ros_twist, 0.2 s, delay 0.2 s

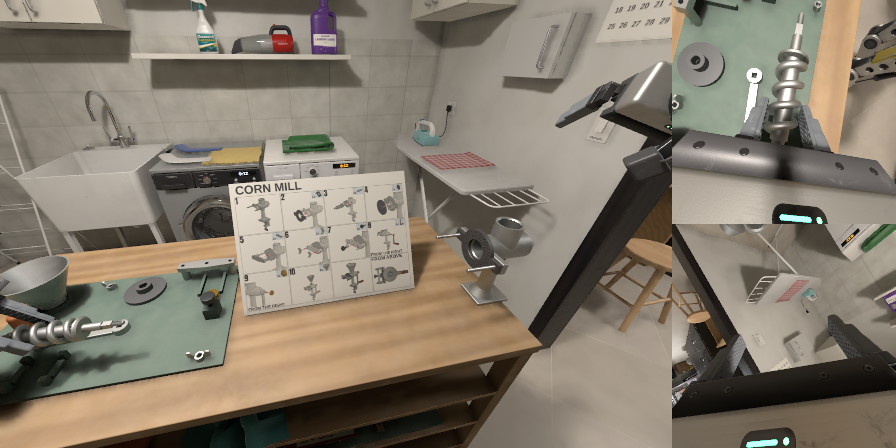R 596 -269 1264, 88 0 -47, 18 93 33, 110. L 265 582 968, 30 -48 -82, -90 -42 -9, 41. Base. Head 14 32. Camera 127 22 1354, 82 20 -53, 24 -97 0

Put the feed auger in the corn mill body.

right_twist: {linear: {x: 0.000, y: 0.000, z: 0.000}, angular: {x: 0.00, y: 0.00, z: 0.00}}
right_gripper: {position: 0.110}
left_twist: {linear: {x: 0.129, y: -0.247, z: 0.019}, angular: {x: 0.19, y: -0.33, z: 0.05}}
left_gripper: {position: 0.000}
cmd_vel: {linear: {x: 0.000, y: 0.000}, angular: {z: 0.00}}
head: {pan: 0.00, tilt: 0.00}
